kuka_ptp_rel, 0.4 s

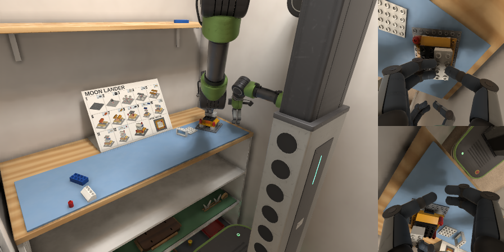R joints -8 -24 119 -31 -69 -126, 358 -236 74, 0 0 -100, -75 66 0, 14, tips 0 -16 129, 12 15 130, -12 15 130. L joints -42 22 72 17 -57 152, 500 -190 95, 1 0 -100, 42 -91 0, 14, tips 0 16 130, 12 -16 131, -12 -16 131. Torso joints 725. Base. Camera -396 727 626, 69 -58 -44, -63 -77 3

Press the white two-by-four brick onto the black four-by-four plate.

R: GRIP(13.4)
L: PTP_REL {A1 0.04, A2 0.13, A3 -0.86, A4 0.17, A5 0.69, A6 -0.31}
L: GRIP(0.0)
